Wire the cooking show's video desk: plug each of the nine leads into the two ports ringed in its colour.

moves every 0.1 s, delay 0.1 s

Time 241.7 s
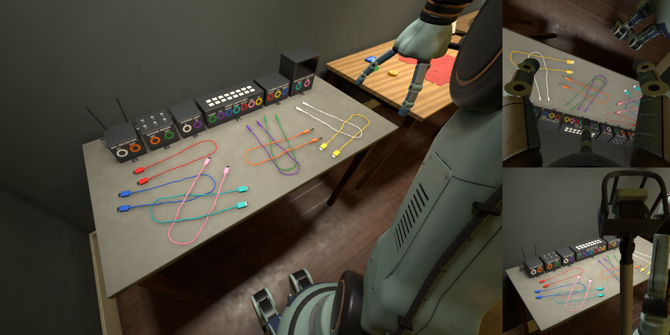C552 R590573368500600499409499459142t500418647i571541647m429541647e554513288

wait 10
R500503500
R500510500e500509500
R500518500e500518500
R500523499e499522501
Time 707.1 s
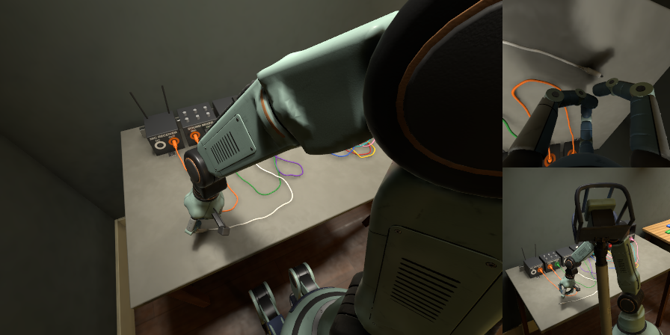C552 R467636310476597498403476491019t500514620i517510632m483510633e532512277

hold
hold
R501507497500501500500
R503515493
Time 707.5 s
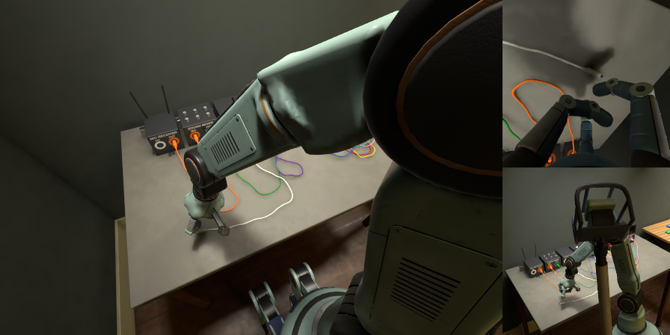C552 R467636310476597498403476491028t500528603i517510632m483510633e532512277

R504523491500502499500
R505528490500503499500
R503523494
R501515498
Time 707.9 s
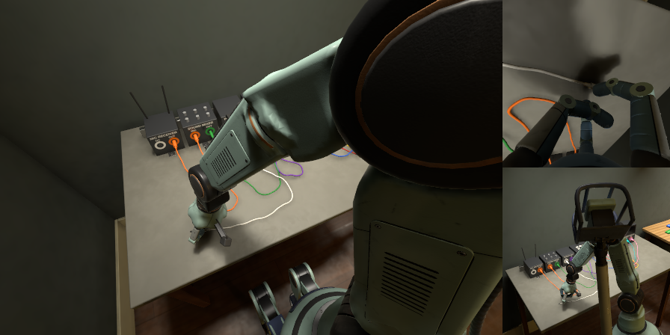C552 R469647306477597498403477495029t500529602i517510632m483510633e526515281

R500507500
hold
Rt500500499
hold
Rt500499500i490495502m509494502
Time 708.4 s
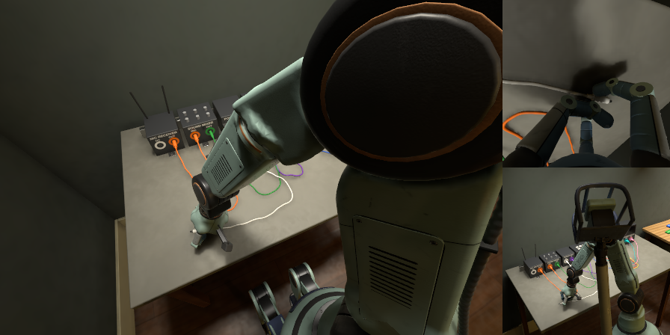C552 R469649306477597498403477495029t500529601i517510632m483510633e525515282

Rt500500501i489494500
Ri487493495m509494502
Ri486491490m514491491
Ri485491485m516490485
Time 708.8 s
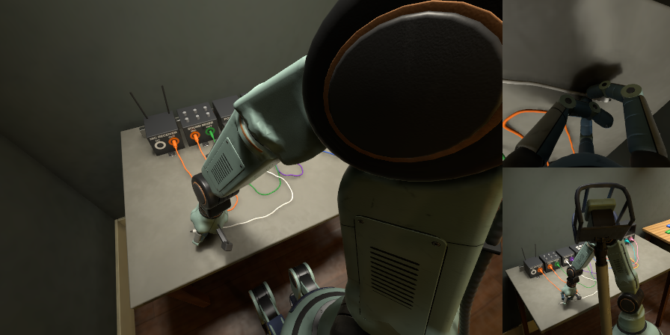C552 R469649307477597499403477495017t500528602i508504633m490506634e525515282

Rm514492486
Ri485498488m513497490
Ri486500490
Rt500500499m512500493
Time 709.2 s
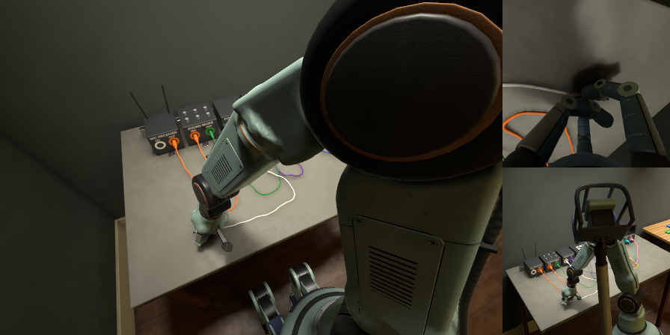C552 R469649306477597498403477495014t500529602i508497629m492499630e525515282

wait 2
R500495500t500500501
R500488500
R500475500
R499463501
